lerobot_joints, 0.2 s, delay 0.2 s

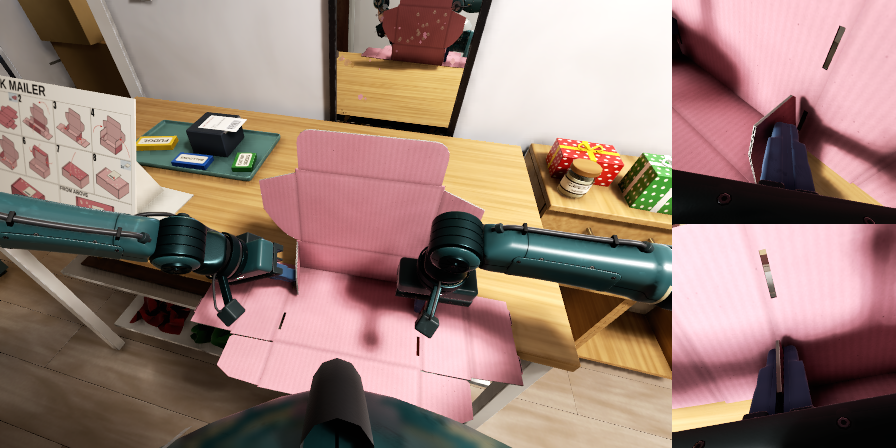R joints 64 43 -86 116 58 -84 84, 403 -151 816, 16 -2 -99, 17 99 1, 3. L joints 96 45 -128 114 57 -19 85, 446 87 847, 32 -56 -76, 18 83 -54, 0. Torso joints 380. Base. Head 0 45. Camera 108 1 1311, 71 0 -70, 0 -100 0
{"right_j1.pos": 64.0, "right_j2.pos": 43.3, "right_j3.pos": -86.2, "right_j4.pos": 115.9, "right_j5.pos": 57.5, "right_j6.pos": -84.1, "right_j7.pos": 83.5, "right_grip.pos": 2, "left_j1.pos": 95.9, "left_j2.pos": 44.8, "left_j3.pos": -127.7, "left_j4.pos": 114.4, "left_j5.pos": 56.7, "left_j6.pos": -19.3, "left_j7.pos": 85.4, "left_grip.pos": 0, "t1.pos": 380.4, "forward.pos": 0.0, "left.pos": 0.0, "turn_left.pos": 0.0, "pan.pos": 0.1, "tilt.pos": 44.9}

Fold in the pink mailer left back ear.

{"right_j1.pos": 63.1, "right_j2.pos": 43.1, "right_j3.pos": -86.8, "right_j4.pos": 114.5, "right_j5.pos": 56.9, "right_j6.pos": -82.6, "right_j7.pos": 82.9, "right_grip.pos": 0, "left_j1.pos": 89.4, "left_j2.pos": 38.0, "left_j3.pos": -118.0, "left_j4.pos": 114.8, "left_j5.pos": 44.2, "left_j6.pos": -35.5, "left_j7.pos": 96.8, "left_grip.pos": 0, "t1.pos": 378.0, "forward.pos": 0.0, "left.pos": 0.0, "turn_left.pos": 0.0, "pan.pos": 0.3, "tilt.pos": 44.8}
